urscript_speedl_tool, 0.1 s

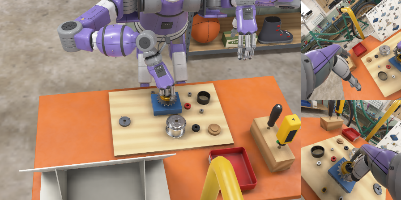R 90 1028 944, 12 99 7, 44 1 -90, 31, tips 16 15 124, 15 77 125, 7 45 63, -10 43 56. L 320 816 979, 0 100 0, -10 0 100, 96, tips 15 12 123, 21 -106 124, 4 -106 125, -13 -107 122. Camera 1119, 2 75 66, 100 -2 0

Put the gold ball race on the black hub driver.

speedl(in_tool([-0.003, 0.000, 0.010, 0.00, 0.00, 0.00]), a=5) # right
rq_move(213) # right
set_thumb([0.000, 0.000, 0.000]) # right
set_index([0.000, 0.000, 0.000]) # right
set_middle([0.000, 0.000, 0.000]) # right
set_ring([0.000, 0.000, 0.000]) # right
speedl(in_tool([0.000, 0.000, 0.000, 0.00, 0.00, 0.00]), a=5) # left
rq_move(0) # left
set_thumb([0.000, 0.000, 0.000]) # left
set_index([0.000, 0.000, 0.000]) # left
set_middle([0.000, 0.000, 0.000]) # left
set_ring([0.000, 0.000, 0.000]) # left
